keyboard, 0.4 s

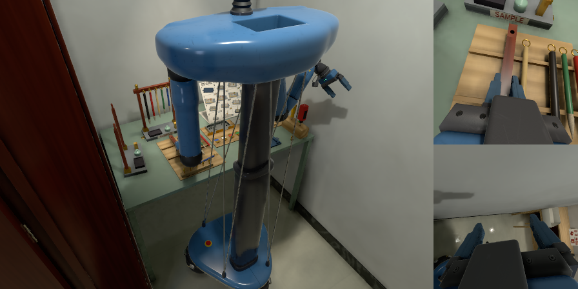R 655 629 1269, 70 64 -31, 37 -70 -61, 94. L -242 1007 1279, -35 71 61, 87 0 50, 21. Base. Camera 1851, -1 61 79, 100 1 0

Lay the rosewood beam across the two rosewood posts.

L> r14 x21
